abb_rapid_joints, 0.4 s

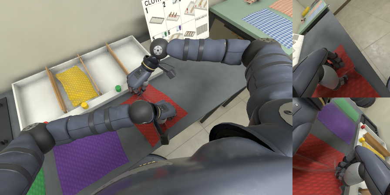R joints 64 49 -82 105 101 -57 -56, 431 -118 43, 0 2 -100, -19 98 2, 0, tips 16 33 123, 20 48 125, 4 45 124, -13 47 122, -27 49 109. L joints 49 5 -91 109 34 -63 25, 279 -182 9, 1 -2 -100, -19 98 -2, 27, tips 16 -29 123, 21 -69 125, 4 -73 125, -13 -67 122, -28 -69 109. Torso joints 670. Base. Head -22 60. Camera 112 -25 579, 46 -19 -87, -38 -93 0
T_ROB_R: MoveAbsJ [63.7,49.4,-82.5,104.8,101.4,-57.5,-56.4], vmax, fine, tool0;
T_ROB_R: g_MoveTo 0.0;
T_ROB_R: Set_thumb [16.1,33.3,123.3];
T_ROB_R: Set_index [20.4,47.7,124.8];
T_ROB_R: Set_middle [4.1,45.0,124.4];
T_ROB_R: Set_ring [-12.9,47.1,121.6];
T_ROB_R: Set_little [-27.3,49.3,109.1];
T_ROB_L: MoveAbsJ [49.2,4.9,-91.0,109.2,34.4,-63.4,25.0], vmax, fine, tool0;
T_ROB_L: g_MoveTo 27.0;
T_ROB_L: Set_thumb [15.6,-28.7,123.5];
T_ROB_L: Set_index [20.9,-68.9,125.0];
T_ROB_L: Set_middle [3.9,-72.6,124.8];
T_ROB_L: Set_ring [-12.7,-67.0,121.6];
T_ROB_L: Set_little [-27.9,-69.1,109.2];
Set_torso [670.3];
Set_base [0.0,0.0,0.0];
Set_head [-22.0,60.0];

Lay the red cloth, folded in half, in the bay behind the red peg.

T_ROB_R: Set_thumb [16.5,42.9,120.3];
T_ROB_R: Set_index [20.4,43.1,123.1];
T_ROB_R: Set_middle [4.4,43.4,123.7];
T_ROB_R: Set_ring [-12.8,47.3,121.6];
T_ROB_R: Set_little [-27.2,49.2,109.1];
T_ROB_L: MoveAbsJ [49.1,5.0,-91.1,109.1,34.4,-63.3,24.9], vmax, fine, tool0;
T_ROB_L: g_MoveTo 15.9;
T_ROB_L: Set_thumb [15.7,-35.9,121.9];
T_ROB_L: Set_index [20.9,-63.4,124.2];
T_ROB_L: Set_middle [3.9,-69.6,124.8];
T_ROB_L: Set_ring [-12.7,-65.2,121.6];
T_ROB_L: Set_little [-27.9,-67.4,109.2];
Set_head [-21.9,59.9];
